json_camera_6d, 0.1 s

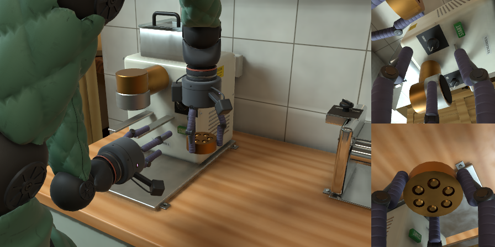R 35 40 852, 1 93 37, -53 32 -78, 66. L -66 36 860, 54 -32 78, 2 93 37, 57. Camera 538, -1 -92 -38
{"right": {"position": [0.035, 0.040, 0.852], "rotation": [0.845, 0.189, -0.499, -0.534, 0.323, -0.781], "gripper": 0.066}, "left": {"position": [-0.066, 0.036, 0.860], "rotation": [0.844, 0.187, -0.502, 0.016, 0.928, 0.372], "gripper": 0.057}}

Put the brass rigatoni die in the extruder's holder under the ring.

{"right": {"position": [-0.012, 0.022, 0.896], "rotation": [0.846, 0.194, -0.497, -0.534, 0.326, -0.780], "gripper": 0.057}, "left": {"position": [-0.066, 0.037, 0.859], "rotation": [0.843, 0.191, -0.503, 0.015, 0.926, 0.377], "gripper": 0.057}}
